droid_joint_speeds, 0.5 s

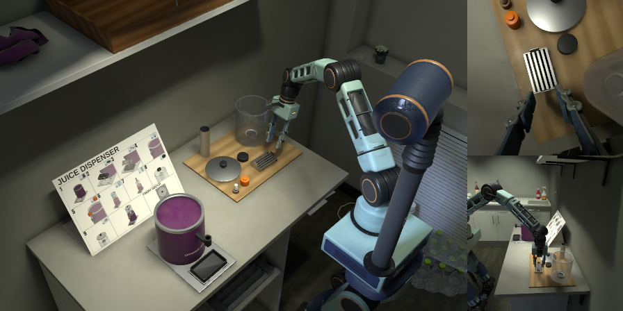R joints 22 52 -1 77 18 58 -120, 586 -151 902, 1 26 -96, 100 -3 0, 39. Torso joints 395. Base. Camera -401 1051 2245, 52 -52 -68, -69 -72 2

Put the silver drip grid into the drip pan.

[-0.01, 0.09, 0.03, 0.04, 0.01, -0.14, -0.01, 0.72, 0.000, 0.000, 0.000, 0.000]
